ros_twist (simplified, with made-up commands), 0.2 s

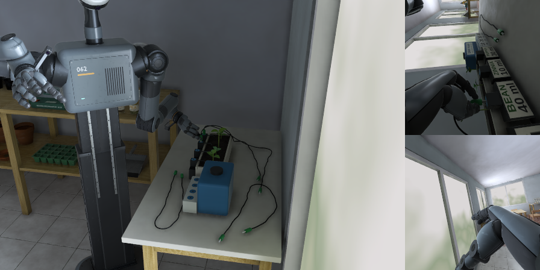R 504 -208 636, 72 51 -47, 69 -58 44, 96, tips 17 -13 122, 29 106 123, 6 107 125, -18 107 121. L -89 495 126, 40 75 -52, -92 34 -21, 1, tips 17 -34 124, 24 -58 125, 6 -45 63, -14 -43 56. Base. Camera 1576 -243 997, -82 37 -43, 41 91 1

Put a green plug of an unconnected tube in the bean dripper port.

right_twist: {linear: {x: 0.000, y: 0.000, z: 0.000}, angular: {x: 0.00, y: 0.00, z: 0.00}}
right_gripper: {position: 0.096}
right_thumb: {thumb_x: 0.000, thumb_y: 0.000, thumb_z: 0.000}
right_index: {index_x: 0.000, index_y: 0.000, index_z: 0.000}
right_middle: {middle_x: 0.000, middle_y: 0.000, middle_z: 0.000}
right_ring: {ring_x: 0.000, ring_y: 0.000, ring_z: 0.000}
left_twist: {linear: {x: -0.001, y: -0.002, z: -0.009}, angular: {x: 0.00, y: 0.00, z: 0.00}}
left_gripper: {position: 0.000}
left_thumb: {thumb_x: 0.000, thumb_y: -0.026, thumb_z: -0.005}
left_index: {index_x: -0.005, index_y: 0.026, index_z: -0.010}
left_middle: {middle_x: 0.000, middle_y: 0.000, middle_z: 0.000}
left_ring: {ring_x: 0.000, ring_y: 0.000, ring_z: 0.000}
cmd_vel: {linear: {x: 0.000, y: 0.000}, angular: {z: 0.00}}
